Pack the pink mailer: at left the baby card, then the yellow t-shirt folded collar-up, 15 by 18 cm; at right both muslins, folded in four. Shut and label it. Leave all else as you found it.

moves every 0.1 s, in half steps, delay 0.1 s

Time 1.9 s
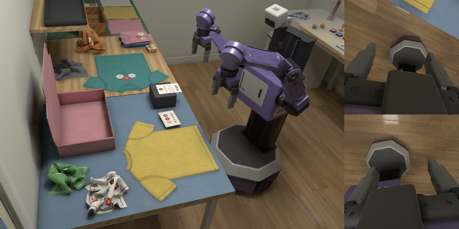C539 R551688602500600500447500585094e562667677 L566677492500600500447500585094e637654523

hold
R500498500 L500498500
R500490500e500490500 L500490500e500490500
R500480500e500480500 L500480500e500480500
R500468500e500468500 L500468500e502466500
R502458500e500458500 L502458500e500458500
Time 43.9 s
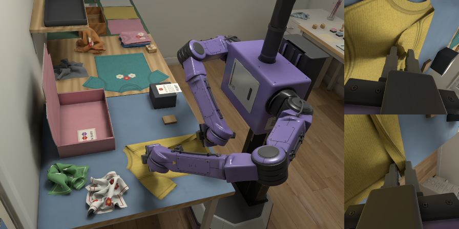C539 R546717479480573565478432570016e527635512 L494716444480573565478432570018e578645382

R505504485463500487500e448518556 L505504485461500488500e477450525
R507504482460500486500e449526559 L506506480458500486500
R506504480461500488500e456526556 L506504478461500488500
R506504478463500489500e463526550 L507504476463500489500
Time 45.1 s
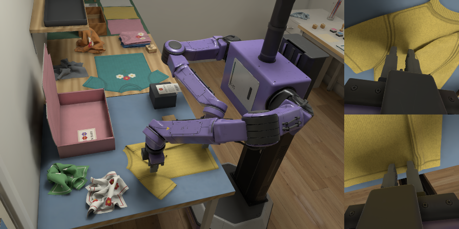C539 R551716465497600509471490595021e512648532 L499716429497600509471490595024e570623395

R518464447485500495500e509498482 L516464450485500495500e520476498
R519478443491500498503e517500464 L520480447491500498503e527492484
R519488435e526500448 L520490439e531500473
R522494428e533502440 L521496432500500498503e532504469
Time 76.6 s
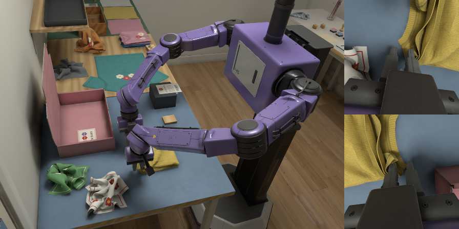C539 R474716456505597475405497470018e510644543 L482716430489597524596503529018e564635394

R476498493495500513500 L476498493497500513500
R478494492496500511500 L478494494497500513500
R481480496496500511500 L482480493496500511500
R485466495498500511500 L485466495498498511500
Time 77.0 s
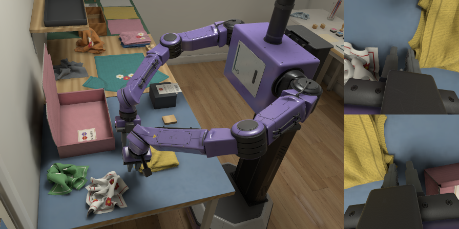C539 R470715455497596472405489470018e509643543 L478715428482596522595512529018e564634394

R489456498 L491456496497498507500
R498454500 L498452498e510482490
R510454510500500498500 L514454499500500498500
R522454520501500494500e490482531 L528454498503500493500
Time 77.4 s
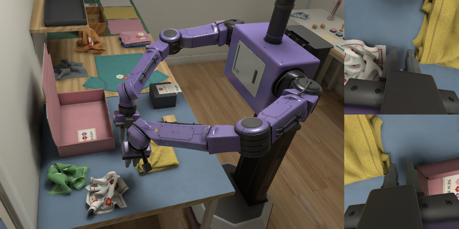C539 R469707455494596472405486471018e508638545 L478707428479596520594514530018e566631392

R535454530502500489500e490480539 L545456499504502489500
R544454536505500487500e492480542 L555454501505502487500
R549458539505500485500 L561458500505500485500
R546464537505500485500 L559464500505500485500
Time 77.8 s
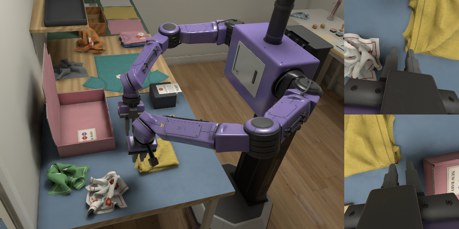C539 R476699461501596473405493471018e507635553 L487699427486596523595507530018e571626387

R539472531503500487500 L549474498503500487500
R527482523504500489500 L535482499502500491500
R515492513 L520490500501500494500
R507496505
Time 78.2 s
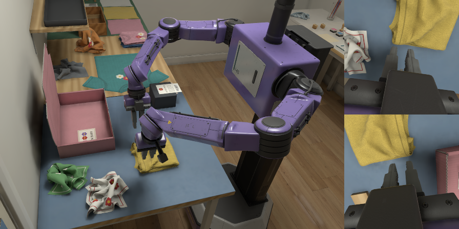C539 R482695465507597475404500471018e506632557 L494695427491597524595501530018e575623385

hold
hold
R500500500500498500500 L500500498
R502500500500496502500 L502498498
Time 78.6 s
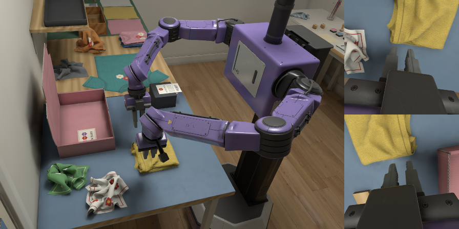C539 R482695465508597475405500470018e506632557 L494695427492597524595500530018e575623385

R504500501500494502500 L503498495500498500500
R506500501500490502500 L505496493
R506500501503486504500 L506496491500496500500
R508500500503482504500 L506494491498494498500
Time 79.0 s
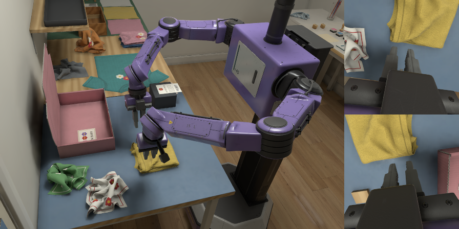C539 R483695465508597476406499465018e506632557 L495694426492597524595500531018e576623384

R510500500503478505500 L508494488498494498500
R513500502503474505503 L509494486498494498500
R515500501504472507500e499504494 L511494485498492498500
R515500501506470507500e503508493 L513492483496492499500
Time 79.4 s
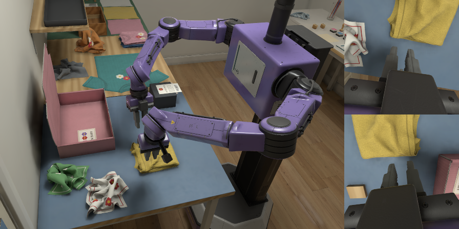C539 R485695466508598480413497451021e506631556 L496693424492597523594500535018e578622383

R515500501506466507500 L512492481496492499500e514496491
R515498501506464507500 L512490481496492499500
R516502501504462507500 L514494481497490496500
R516498499504462507503 L512488479495490497500
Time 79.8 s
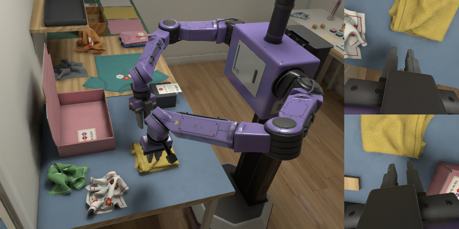C539 R487695466507599484426495433021e506633555 L498692420491598520592500540018e580621381

R518500500506460509500 L514490479495490497500
R518500500506458509500 L516490478496488499500
R518500500506456509500 L516490478496488499500
R518500500506456509500 L516490476496488499500
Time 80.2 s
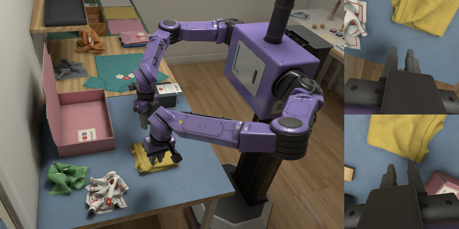C539 R491695466505599489446494416024e507632553 L501690416491598516589500547018e583619380

R518500500506456509500 L516488476497490496500
R518500500506456509503e501504496 L516490478497490496500
R518498498504456509500e501506496 L516490478495490497500
R518498498504454507500e501510496 L514490479495490497500
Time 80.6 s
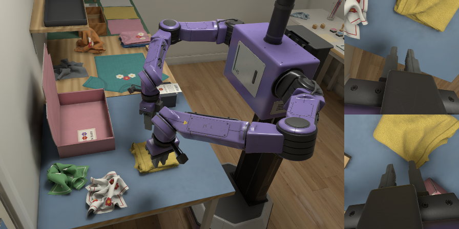C539 R494695466502600494471494404027e507633552 L504688412492599514585500552018e587618379

R518498498504456507500 L514490481495490497500
R518502500506456507500 L514492481495490497500
R518502498506458507500 L513492483496490499500
R518500498506458507503 L513492483498490498500
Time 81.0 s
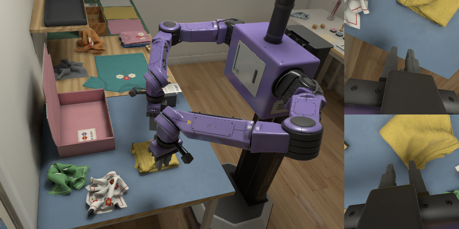C539 R497695465499600497498496400027e507633550 L506687409492599510582500558018e589616378

R518500496503458505500e501510496 L511492485498492498500
R516500497503460505500 L511492485497492496500
R514500497503462504500 L510492488497494496500
R512498498503466504500 L508494490498494498500
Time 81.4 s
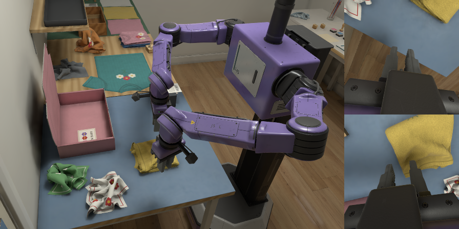C539 R500695465496600498524499403030e507634549 L508685406493599509579500562018e591615377

R510500498502478502500
hold
hold
R498500500500500500500 L500500500
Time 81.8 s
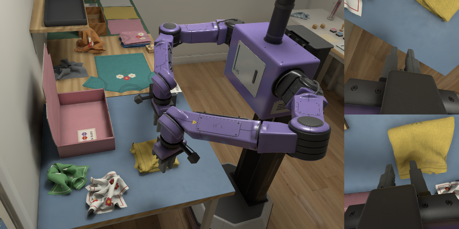C539 R501695464495600499533500406030e507634549 L509685405493599508578500563018e592615377

hold
R500498500500498500500
R506500499500486502500 L504498497500498498500e502508498
R511502496501474504503 L507496493500496498500e504506497
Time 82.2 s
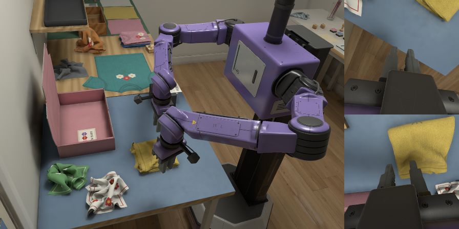C539 R501695464495600499535501407030e507634549 L509685405493599508578500563018e592615377

R515504495503464504500 L508494490498494498500
R517504492503460504500e502514491 L509494492498494498503
R517506492505456503500e503514493 L509494492498494498500
R517508492503456504500e503518493 L509494492497494496500
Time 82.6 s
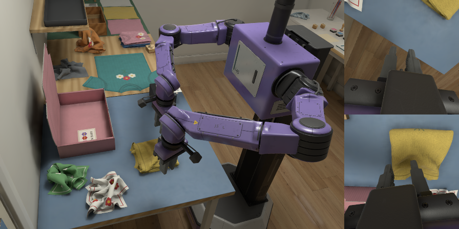C539 R504696463493600499557503418033e508636547 L510684403494600506575500566021e593615376

R517508492503456504500e503516493 L509494492497494496500
R516510491502456502503e504518489 L509494492497494496500
R516510491504454501500e504518491 L509494492498494498500
R516512491505454503500 L509494492498494498503
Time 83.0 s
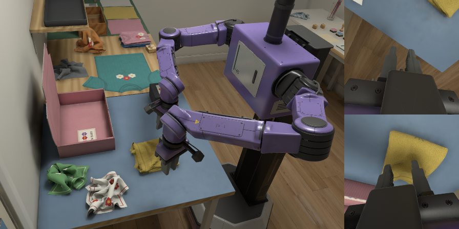C539 R507697461492600499577506437036e508639546 L512683402496600505573500569021e594614376

R518512490503454504500 L509496492498494498500
R518512490503454504500 L507496493498494498500
R518512490502454502500 L507496493500494498500
R516512491504456501503e506518489 L507494493500494498500
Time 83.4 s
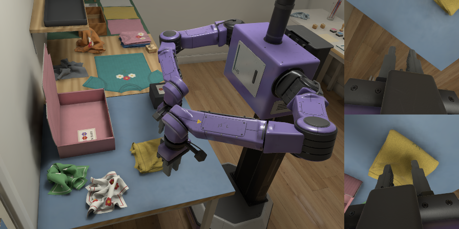C539 R510699460490600498592508462036e509641544 L513682401497600503570500571024e595614376

R516514491504458501500e506520491 L507494493497494496500
R516512491503458504500e506520491 L507494494497496496503
R516512491503460504500 L507496494498496498500
R514512491502462502500 L507496494500496498500
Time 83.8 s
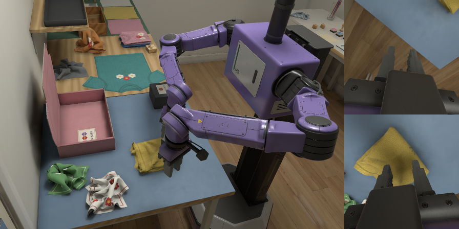C539 R513702458489599498599510487039e510645542 L514681399498600502568500573027e595613376

R513512491502464502500 L507496494498496498500
R513512491502466502500 L505496495498496498500
R513510491502468502500e505516495 L505498495498496498500
R513510491502470502503 L505498495500496498503
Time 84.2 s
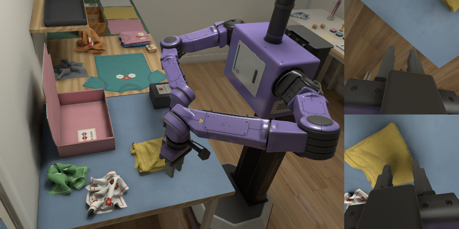C539 R515704456489599497599511509039e511647541 L515681398499600501566500575027e596613376

R511508494500474502500
R509508494500478502500 L504496497500498500500
R507506496502482500500
R505506497502484500500 L502498500498498500500
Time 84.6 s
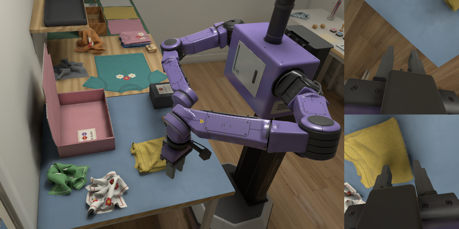C539 R517705455488599497596512524042e511649540 L516680398499600501565500576030e597613376

R504504497 L502498500
R504502497500492500500
hold
R502500500
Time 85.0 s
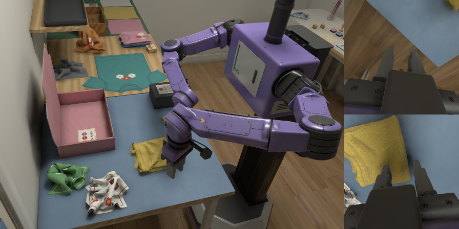C539 R517706454489599497595512529042e512649540 L516680398499600500564500577030e597613376

hold
hold
R498510500 L500500500
R496520501e504516501
R496536501e507526503
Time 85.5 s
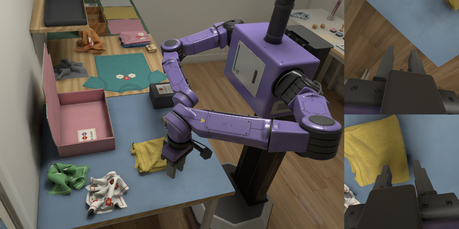C539 R517707454489599496595512529042e512650540 L516680397499600500564500576030e597613376

R496546501e509530502
R496550503e509528502
R496544501e509524502
R498534500
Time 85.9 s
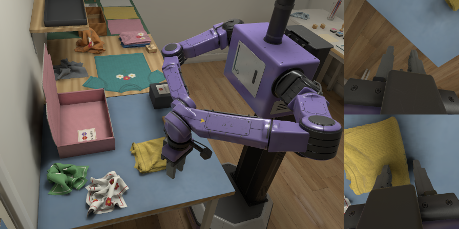C539 R517716455489599497595512529042e513655540 L516680397499600500564500577030e597613376

R498526500
R500520500
R500516502
R500512502
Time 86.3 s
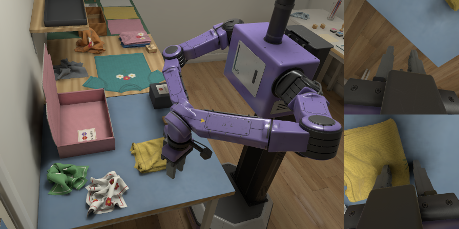C539 R517720455489599496595512529042e514657540 L516680397499600500564500576030e597612376

R500508500
R500506500 L500500500
hold
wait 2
R500504502500500502497
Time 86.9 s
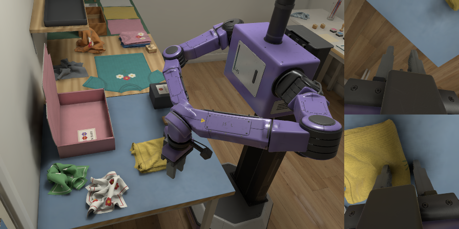C539 R516720455488599496595512529042e514657540 L516680397499600500564500576030e597612376

R500504500499500506494
R498504500498500509500
R498506500496500511495
R496504501496500511500
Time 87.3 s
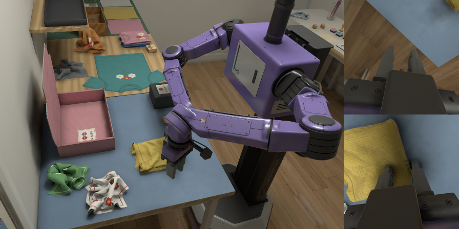C539 R516720454483598495594518529032e514656540 L516680397499600500564500576030e597613376

R496504499496500511493e503508504
R492506500496500511500
R491506498496500511496
R489506498496500511500
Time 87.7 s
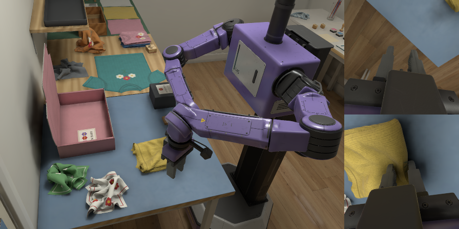C539 R515720454476597492592525529022e514657541 L517680398499600500564500576030e597612376

R491506498498502509493
R489506496
R491504498500500502495
R491502498
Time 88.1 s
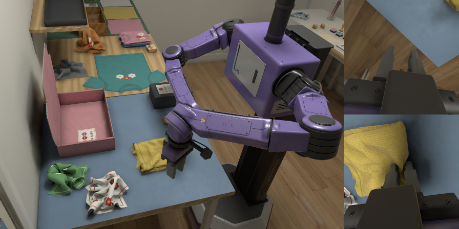C539 R514720454472596491591529528012e514657540 L516680397499600500564500576030e597612376

R492504500500500500495
R491504498
R492504500
R494504499
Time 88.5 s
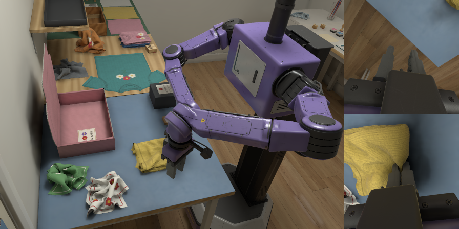C539 R513720454472596491591530528007e514656540 L517680398499600500564500577030e597612376

hold
hold
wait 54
R496494499
R494484499
